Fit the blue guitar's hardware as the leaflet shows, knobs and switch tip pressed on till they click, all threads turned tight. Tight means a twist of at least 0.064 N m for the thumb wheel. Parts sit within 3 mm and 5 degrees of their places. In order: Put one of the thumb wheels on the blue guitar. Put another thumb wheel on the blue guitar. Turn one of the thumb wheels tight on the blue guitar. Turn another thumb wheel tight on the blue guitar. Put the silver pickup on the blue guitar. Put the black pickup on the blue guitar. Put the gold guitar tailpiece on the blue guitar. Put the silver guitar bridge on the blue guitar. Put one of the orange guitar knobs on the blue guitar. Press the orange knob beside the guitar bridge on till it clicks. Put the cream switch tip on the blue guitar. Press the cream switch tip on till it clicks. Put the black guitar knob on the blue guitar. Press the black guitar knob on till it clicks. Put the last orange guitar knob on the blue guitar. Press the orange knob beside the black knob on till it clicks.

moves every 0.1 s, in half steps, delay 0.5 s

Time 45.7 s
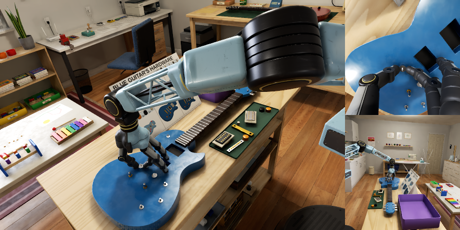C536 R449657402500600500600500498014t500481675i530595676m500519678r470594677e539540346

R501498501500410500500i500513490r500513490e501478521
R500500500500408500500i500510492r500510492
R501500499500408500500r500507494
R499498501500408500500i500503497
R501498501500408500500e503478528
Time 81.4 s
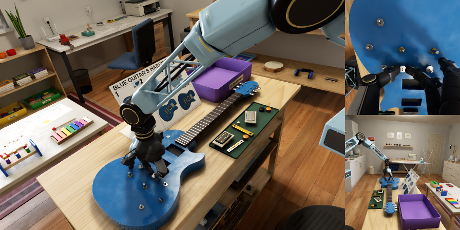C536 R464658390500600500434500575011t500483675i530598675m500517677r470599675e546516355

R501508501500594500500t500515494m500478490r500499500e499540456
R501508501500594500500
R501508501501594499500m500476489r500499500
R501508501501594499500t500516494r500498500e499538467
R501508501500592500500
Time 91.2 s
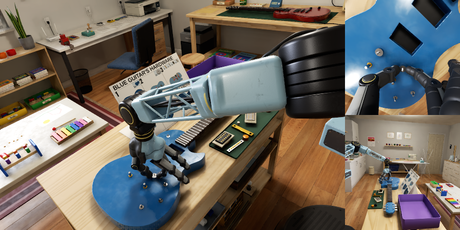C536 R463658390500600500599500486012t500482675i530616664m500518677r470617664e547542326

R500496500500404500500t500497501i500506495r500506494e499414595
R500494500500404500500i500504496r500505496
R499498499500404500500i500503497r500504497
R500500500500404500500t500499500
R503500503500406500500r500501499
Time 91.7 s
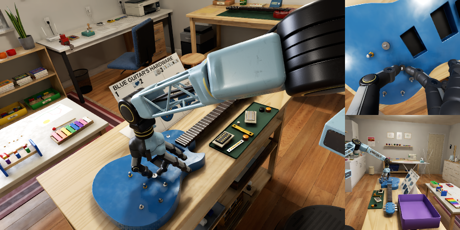C536 R463656390500600500596500526012t500482675i530616663m500518677r470617664e547532333

R501500501500406500500i500501499
R501500499500402500500e500480540
R500498500500400500500
R501500501501400499500
R500498503500400500500
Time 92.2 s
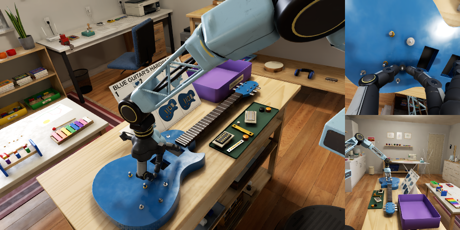C536 R463656390500600500541500591015t500480676i530624658m500518678r470624657e547517351

R501500501499400499500
R501500501499398499500e500488545
R500500500500396500500
R499498499500396500500t500506498i500498502m500492497r500498502
R501498501500396500500t500502500i500501500m500499500r500501500
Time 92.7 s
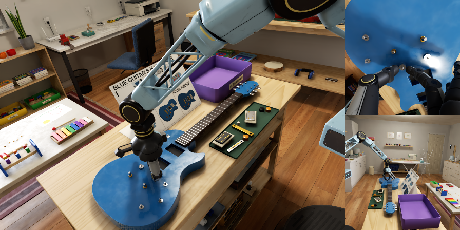C536 R463656390500600501455499589016t500479676i530624657m500518678r470624657e547512362

R501500501500396500500t500507498i500498502m500491497r500498502
R500500500500396500500t500499501i500501500m500502502r500501499
R500500500500396500500t500504499i500498502m500493498r500498502
R501500501500396500500t500497501i500501499m500504502r500501499e500498548
R501500501500396500500t500498501
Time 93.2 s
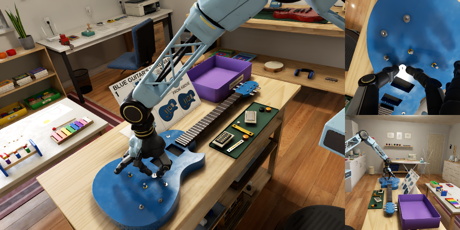C536 R463656390500600500401500517014t500480675i530624657m500517677r470624657e547509375

R501500499501396499500m500504501r500501499
R500500500501396499500i500503497
R500500500500396500500
R501500501500396500500
R501500501500396500500e501510549
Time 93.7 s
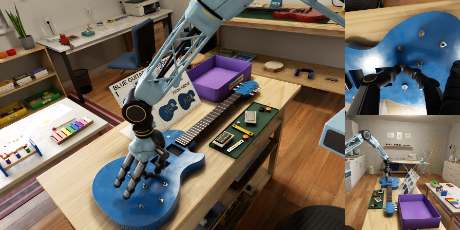C536 R463656390500600500429500430006t500484675i530623659m500513677r470624658e548507388

R500500500499396499500
R500500500499396499500
R499502501500402500500
R500512500500438500500
R501524499500484500500
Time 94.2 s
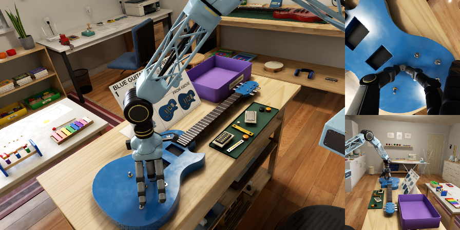C536 R464656390500600500516500401012t500482676i530622659m500517678r470625657e548508402

R500522500500540500500e492502475
R500512500500582500500m500498500e493492453
R501512499500604500500t500502499i500502498m500495498r500499501e494492446
R503512500500608500500t500507498i500499501m500488496r500494505e496494448
R503512503500608500500t500512495i500495504m500481492r500493506e496496448
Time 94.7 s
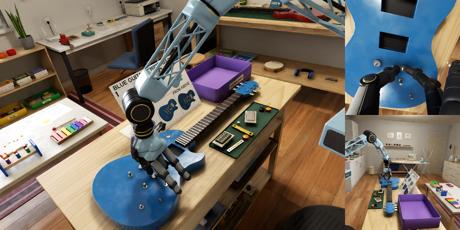C536 R463657390500600500584500446012t500482676i530622659m500517678r470625657e548512414

R501512501499608499500t500517493i500493506m500474488r500492506e496498448
R503510500497608500500t500516494i500492506r500492506e496498448
R503510500499610501500t500511496i500493505m500480492r500492506
R503510500500610500500t500507498i500496503m500486496r500492505
R501510499499608499500t500503499m500492498r500494504
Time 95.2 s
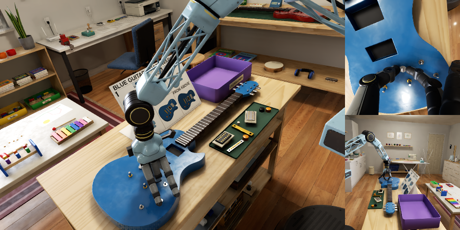C536 R463658390500600500535500406012t500482675i530621660m500518677r470623658e547510404

R500510500499608499500t500502500i500501499m500493498r500499500
R500510500500608500500i500504497m500493498r500504498
R501512499500608500500r500505497
R501512499499608501500i500502498r500504497e497512441
R500512500499608501500i500502498r500502498e497514441
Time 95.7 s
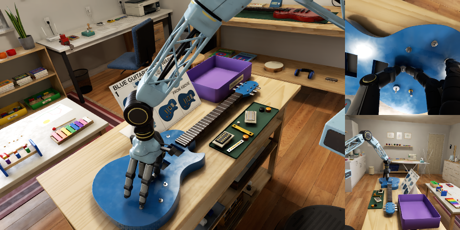C536 R463658390499600500443500418011t500484674i530612667m500518677r470611668e547509390

R500512500500608500500
R500512500500608500500i500501500r500502499
R500512500501608501500
R500512500501606501500
R500512500501604501500i500502499
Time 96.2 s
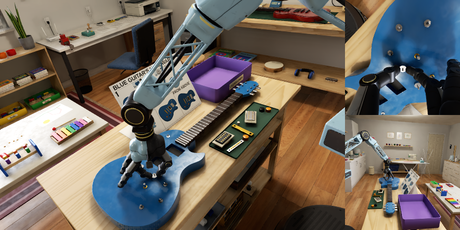C536 R464658390500600500400500498012t500483675i530615665m500518678r470613666e546510377

R499512501501604501500e497526446
R500512503501604501500e499528445
R500512503501604501500e499528448
R500512503501602501500e499530451
R500512503501600501500
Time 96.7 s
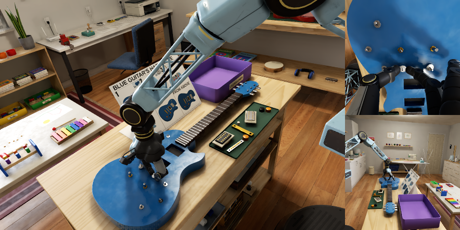C536 R464658390501600500440501580012t500483675i530616664m500518677r470616664e546513364

R500512503503600500500
R500512503501600499500e497538449
R500512503501598499500e497546443
R499512501503596500500e499544448
R501512501503596500500e500556441
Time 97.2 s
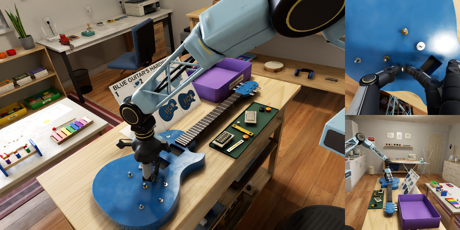C536 R464658390500600499525501597012t500482675i530617664m500517677r470615665e546518353

R501514501501596499500e500584424
R500512500501590499500e500604415
R500512500501558499500e499582442
hold
hold
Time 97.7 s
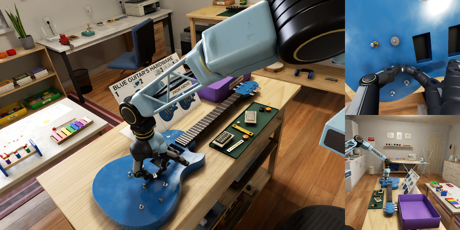C536 R463658390500600499590500544012t500482675i530617664m500517677r470615665e547526341

hold
R500498503t500502500i500501499m500497499
R500486503501496499500t500499500i500501500m500499500
R501486501500468500500m500501500
R503490500500434500500i500501499m500501500e499454533
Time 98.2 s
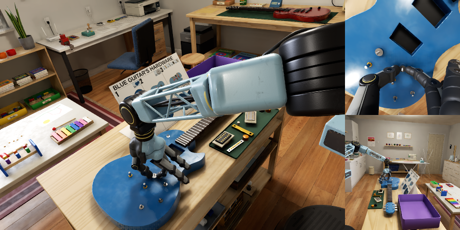C536 R463658390499600500599500487012t500482675i530617664m500517677r470615665e547541327

R501498501500414500500t500499500i500504497r500504497e497420568
R499498501500408500500t500498500i500506496r500506495e497402596
R500494500500404500500t500498501i500506495r500507494e499416595
R500494500500404500500m500501501r500506495
R500498500500404500500i500503497
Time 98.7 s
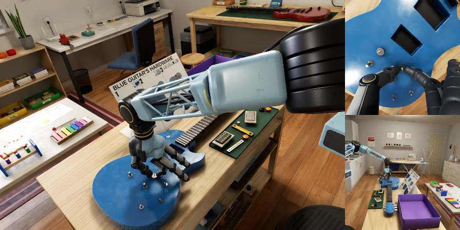C536 R463656390500600500600500496012t500482675i530616664m500517677r470615665e548539327

R500500500500404500500i500502498
R501500501500404500500
R501500501500404500500i500504497
R500500500501404499500
R500498500500402500500i500502498
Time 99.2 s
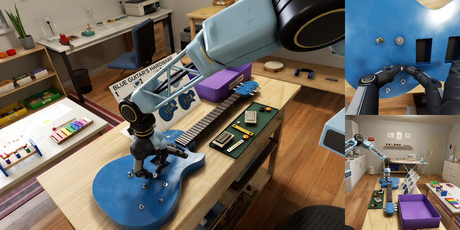C536 R463656390500600500570500571015t500480676i530622659m500518678r470622659e547520347

R503500500500400500500e500482542
R501498501500400500500
R500500500500400500500
R499500501500398500500
R501500501501396499500t500502499m500497499
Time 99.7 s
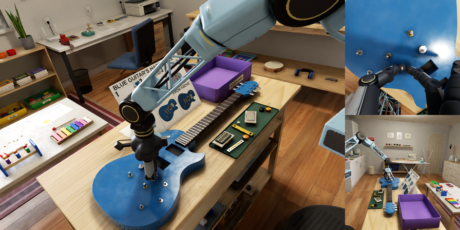C536 R463656390500600500490500600016t500479676i530624658m500519678r470624657e547514358

R503498500501396499500t500507498i500497503m500490496r500498501
R500500500499396499500t500501499i500500499m500498499r500500499e500492548
R500500503499396499500t500506498i500497503m500491497r500498501
R501500501500396500500t500498501i500501499m500503502r500502498
R500500500500396500500i500504496
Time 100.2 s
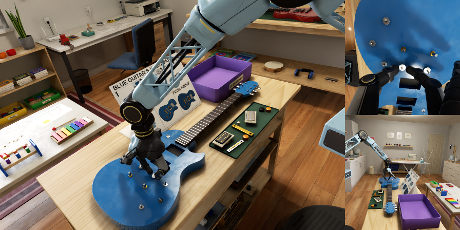C536 R463656390500600500415499553016t500479676i530625657m500519678r470624657e547509371

R501498501500396500500i500504497m500505502
R500500500500396500500t500499501i500503497
R500500500500396500500i500502498
R500500500500396500500e500506548
R501500501500396500500
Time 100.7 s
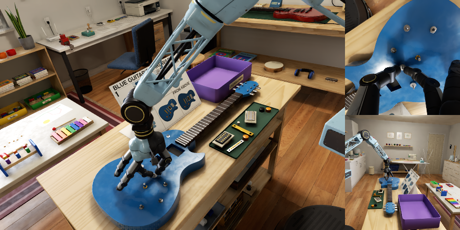C536 R463656390500600500408500461005t500484674i530621660m500512676r470623658e547507383

R500500500501396499500
R501500501501396499500
R500500500500396500500
R500500500499398499500
R500500500500404500500e500514542
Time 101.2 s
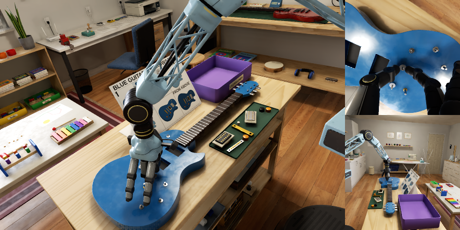C536 R463656390500600500478500402012t500481676i530625657m500517678r470624657e548508397

R500512500500436500500
R501524499500478500500
R500522500500534500500
R500512500499580501500m500498500
R500512500500604500500t500499500
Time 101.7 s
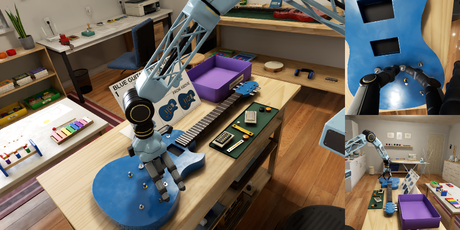C536 R464656390500600500566500425012t500481676i530625657m500517678r470624657e548511411

R501512501499608499500m500497500
R501512501499608499500e494494443
R501512501500608500500t500503499i500499501m500495498r500499501
R501512501500610500500t500504499i500495504m500493498r500497503
R501512501500610500500i500494505
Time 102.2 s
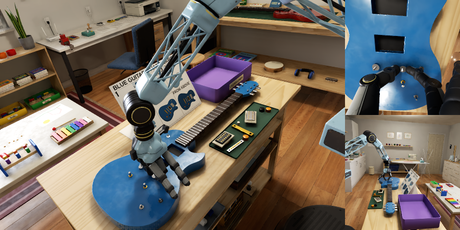C536 R463658390499600500568500427013t500482676i530625657m500518678r470624657e547512410

R503512500500608500500i500494505r500495504
R503512500500608500500i500495504r500494505
R501512501499608501500
R501512501499608501500r500496503e497508443
R503512500500608500500
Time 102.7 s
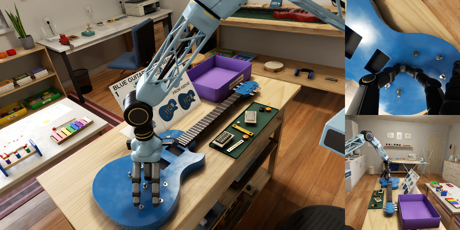C536 R463658390500600500480500402012t500482675i530623658m500517677r470623658e547509397

R501512499500608500500
R501512501500608500500
R501512501499608501500
R500512500500610500500
R501512501500608500500e497520441
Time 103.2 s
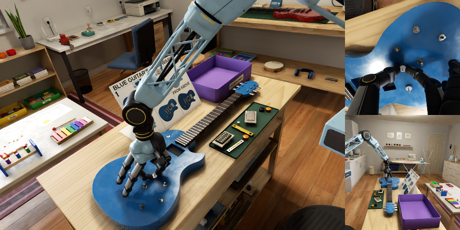C536 R463658390500600500409500459012t500483675i530616664m500517678r470617663e546509384

R500512500501606501500
R500512500501604501500
R501512501500604500500
R500512500500604500500
R500512500501602501500
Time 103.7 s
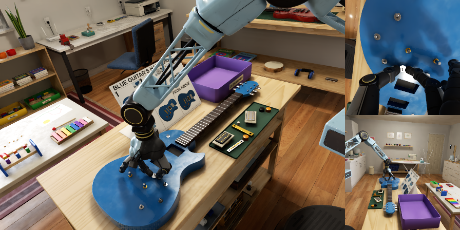C536 R464658390500600500414500551011t500483675i530616664m500517677r470615664e546511371

R501512501501602501500e499530448
R500512503500600500500i500499501e497532449
R499512501501600499500
R500512500501600499500
R501512501503598500500i500499501e499542448
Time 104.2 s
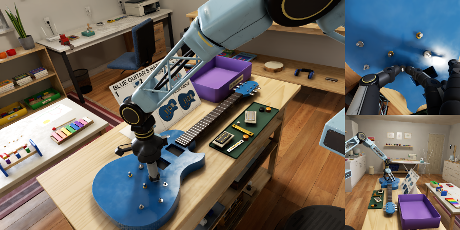C536 R464658390500600499488501599011t500482675i530616664m500517677r470615664e546515359

R500512503503596500500m500494498r500500501e500544446
R500512500501596499500e500546449
R500514503500596500500i500500499r500499501e499568436
R500512503501592499500i500501499r500502498e501590419
R500512500501562499500i500500499e500578438
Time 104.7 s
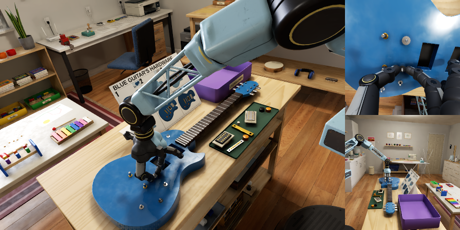C536 R463658390500600499569500572011t500482675i530616664m500517677r470615664e546521347

R499512501r500501499
Rr500498501
hold
Rm500495499r500499501
R500500503t500501500m500498500r500501499
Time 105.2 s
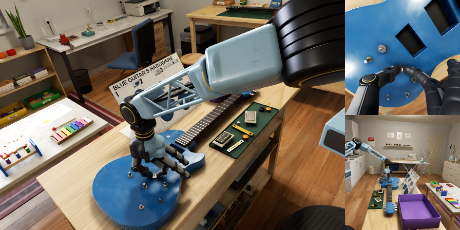C536 R463658390500600499600500497011t500482675i530615665m500516677r470615665e547535332

R500488503501498499500t500499500m500501500r500502499
R500486500500470500500
R501488499500434500500e503476511
R501496501500414500500t500499500i500504497r500503498e500476517
R501500501500410500500t500498501i500507495r500505496
